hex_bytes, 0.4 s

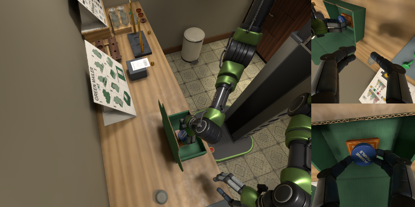R 111 770 234, -17 98 -5, 29 0 -96, 49, tips 0 -32 145, 12 36 147, -12 32 146. L 216 669 7, -57 70 44, 18 62 -76, 34, tips 0 26 145, 12 -25 146, -12 -25 147. Base. Camera 1619, -3 88 47, 100 4 0

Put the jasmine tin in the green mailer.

81A802888800800800B9E800800800800800800800800800800800800800800800BA2800800800800800800800800800800800800
